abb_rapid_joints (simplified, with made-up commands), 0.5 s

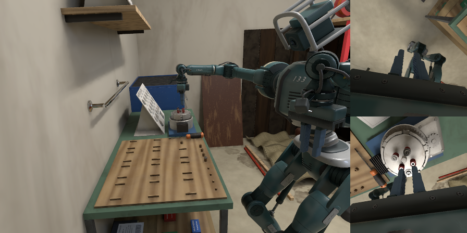R joints 102 73 -98 70 -87 95 -165, 455 -553 181, -1 1 -100, -32 -95 -1, 16. L joints 96 86 -67 126 108 -113 61, 298 361 266, -1 0 -100, 30 -95 -1, 21. Torso joints 327. Base. Camera 703 823 536, -13 -94 -30, -99 16 -5
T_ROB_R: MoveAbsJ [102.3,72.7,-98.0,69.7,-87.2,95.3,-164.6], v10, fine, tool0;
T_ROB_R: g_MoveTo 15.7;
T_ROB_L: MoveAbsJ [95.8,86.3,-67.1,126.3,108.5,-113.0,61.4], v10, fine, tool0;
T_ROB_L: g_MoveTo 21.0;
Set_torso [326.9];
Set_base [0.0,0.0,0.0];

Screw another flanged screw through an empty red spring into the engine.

T_ROB_R: MoveAbsJ [101.4,72.3,-98.1,67.0,-87.7,94.3,-166.9], v30, fine, tool0;
T_ROB_R: g_MoveTo 9.7;
Set_base [0.1,-0.1,0.0];
